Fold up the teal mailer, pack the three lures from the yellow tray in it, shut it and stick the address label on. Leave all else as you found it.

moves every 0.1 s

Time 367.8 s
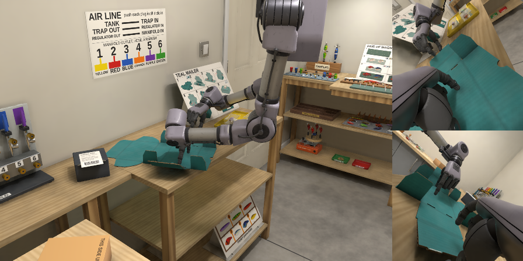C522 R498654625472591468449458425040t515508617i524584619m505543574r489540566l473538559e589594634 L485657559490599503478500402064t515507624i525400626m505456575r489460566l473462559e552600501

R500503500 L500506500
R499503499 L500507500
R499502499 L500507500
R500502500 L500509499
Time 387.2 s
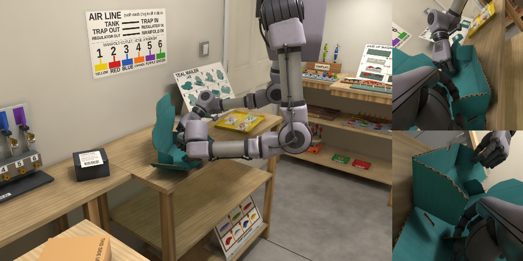C522 R484656594450586512471496404000t513536608i521548609m505546560r488543556l472540551e589601605 L490647537476595521501522402007t516470609i522440609m505456574r489460566l473462559e571598473

Lt500496500i500504501
Lt500497500i500504501
Lt500497500i500505500
Lt500496500i500506500
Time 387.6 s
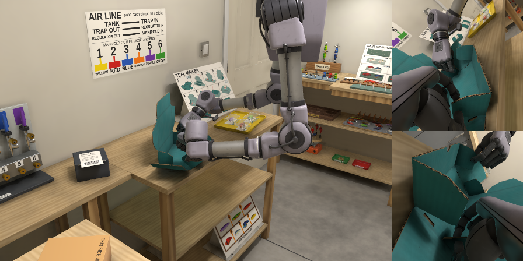C522 R484656594450586512471496404000t513536608i521548609m505546560r488543556l472540551e589601605 L490647537476595521501522402000t516466609i522445610m505456574r489460566l473462559e571598473

Lt500496500
L498501500499500499500t500496500i500503500
L495501501498500498500t500498499i500503498
L491502503497499497500t501492495i499509494m500500498r500499498l500500498
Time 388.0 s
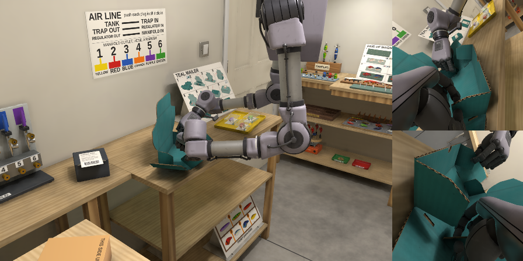C522 R484656594450586512471496404000t513536608i521548609m505546560r488543556l472540551e589601605 L489648538477595519502520402000t516463609i521449610m505456574r489460566l473462559e569598474

L490503503496499496500t502487492i499514490m500500497r500500497
L489504503495499495500t502485491i499514489m500500497l500500497
L489505502494499495500t503484491i499515489m500500497r500500497
L489506502495499495500m500500497r500500497l500500498
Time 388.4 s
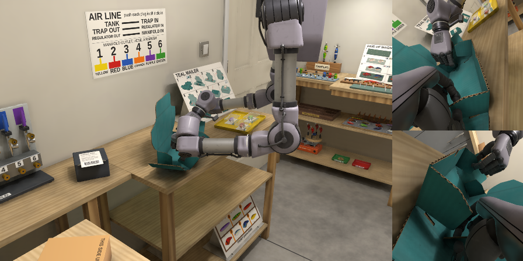C522 R484656594450586512471496405000t513536608i521548609m505546560r488543556l472540551e589601605 L485649539483598512504513401000t515462608i521450609m505456571r489460563l473462556e563600477

L489507501495498494500m500500497l500500498
L491508502497496493500m500500497r500500497l500500498
L491509503498494493500
L492509502498494492500m500500497r500499497l500499498
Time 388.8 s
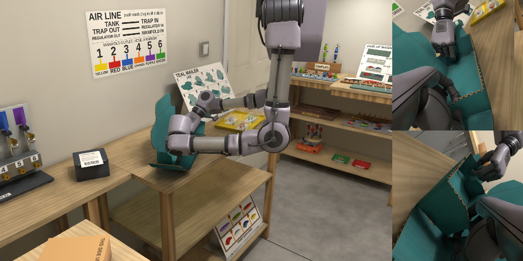C522 R484656594450586512471496405000t513536608i521548609m505546560r488543556l472540551e589601605 L481652539492599507511508401000t514462608i521450609m505456567r489460559l473462554e556600481

L494508501498495491500
L496506501498496491500m500500497r500499498l500499498
L498505501499498493500
L500507500499500496500
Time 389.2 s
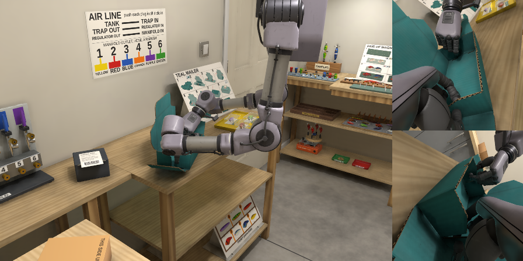C522 R484656594450586512471496405000t513536608i521548609m505546560r488543556l472540551e589601605 L480654540504600504517504401000t514462608i521450609m505456564r488459556l473461552e551600483

L500509499m500499499r500498500l500499499
hold
L501509498
hold
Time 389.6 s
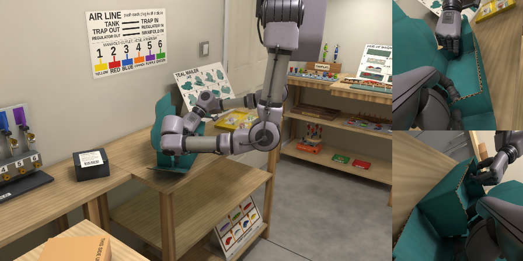C522 R484656594450586512471496404000t513536608i521548609m505546560r488543556l472540551e589601605 L480654540503600504516504401000t514462608i521450609m505455563r488457554l472460551e551600483

hold
Rt505520488i499483486
hold
hold
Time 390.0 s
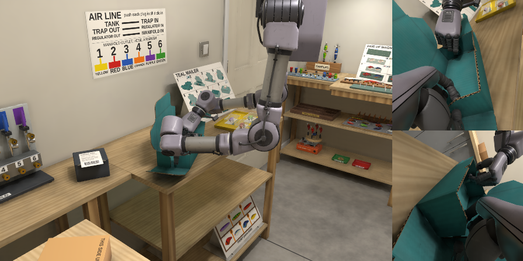C522 R484656594450586512471496405000t513536608i521548609m505546560r488543556l472540551e589601605 L479654540504600504516503401000t514462608i521450609m505455563r488457555l472460551e550600483

Rt503514493i499489491
R500501500t501503498i500497498m500500501
Rt500499500i500501500
R501500500
R502495499t500499500i500501500
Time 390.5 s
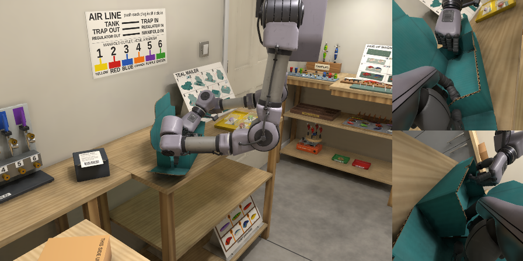C522 R484656594450586512471497404000t513535608i521550610m505546561r488543556l472540551e589601605 L479654540504600504516503401000t514462608i521450609m505455563r488457555l472460551e550600483

R503487499499500499500t500499500i500501500
R506475499498500497500t501496499i501504500m500500501r500499501l500500501
R510465499496499494500t502493500i501510500m500499505r500498504l500499504
R515459500491498488500t501491501i501513500m500498508r500499505l500499504
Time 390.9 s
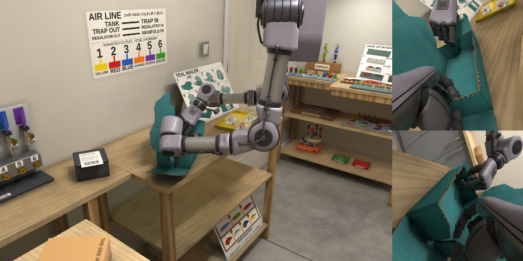C522 R486646593454588509471495404004t514531608i521554610m505545563r488542557l472539552e591601607 L479654540504600504516503401000t514462608i521450609m505455563r488457555l472460551e550600483

R518458502487498482500t501491501i501512500m500500507r500500506l500499505
R517462506486498479500t501495500m500500506r500499506l500499504
R516468508485498478500t501499500m500499505l500499504
R513475509487498481500m500499504r500499503
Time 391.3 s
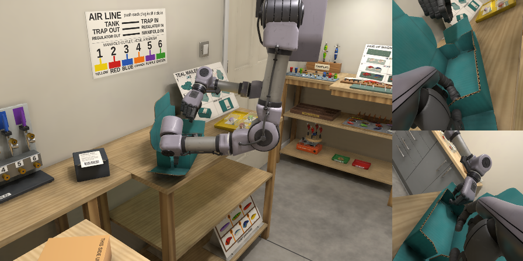C522 R494630594479597490471484406017t515523608i523566610m505544572r489540564l473538558e585599618 L479654540504600504516503401000t514462608i521450609m505455563r488457555l472460551e550600483

R510483507490498486500t500502500
R506490504494499492500t500503500m500500501r500500501
Rt500502500
hold
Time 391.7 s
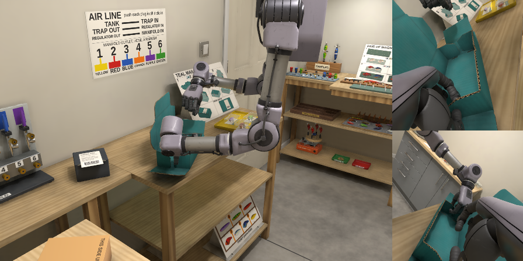C522 R497625595492598481470479407014t515526609i523566610m505543574r489540566l473538559e582598623 L479654540504600504516503401000t514462608i521450609m505455563r488457555l472460551e550600483

R500501499500500499500
hold
hold
hold
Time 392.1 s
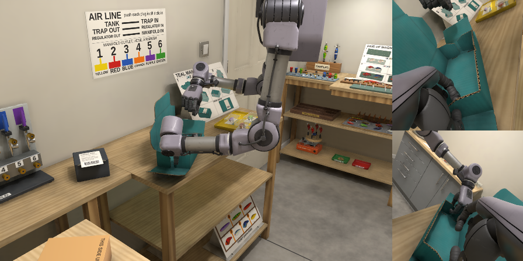C522 R497626595493598481469479407014t515526609i523566610m505543574r489540566l473538559e582598623 L479654540504600504516503401000t514462608i521450609m505455563r488457555l472460551e550600483

Rt500498503i500505505m500500504
Rt499488512i501516514m500505523
Rt499474515i502530515m500528544
Rt500467510i503530508m500552544
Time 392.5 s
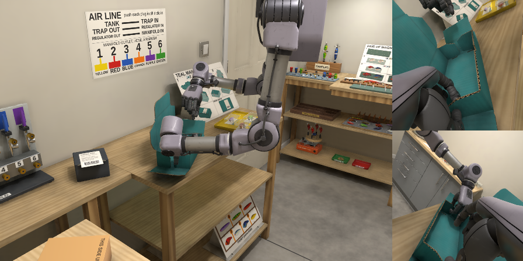C522 R497626595493598481469479407051t514508623i524591626m505557610r489540566l473538559e582598623 L479654540504600504516503401000t514462608i521450609m505455563r488457555l472460551e550600483

Rt501475503i502522500m500555526
Rm500538507
Rt500495499m500517500
hold
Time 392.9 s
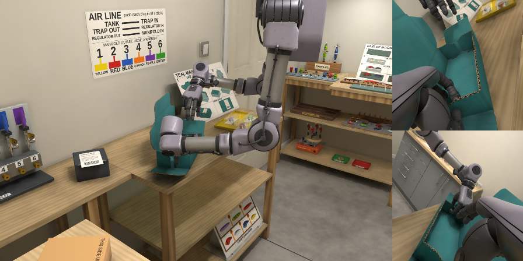C522 R497626595493598481469479407096t515489623i526606624m505606625r489540566l473538559e582598623 L479654540504600504516503401000t514462608i521450609m505455563r488457555l472460551e550600483

hold
Rt500499500
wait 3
R503503512498500501500t500503501i499493501m500496500
R505506525495501502500t500507501i499489501m500493500
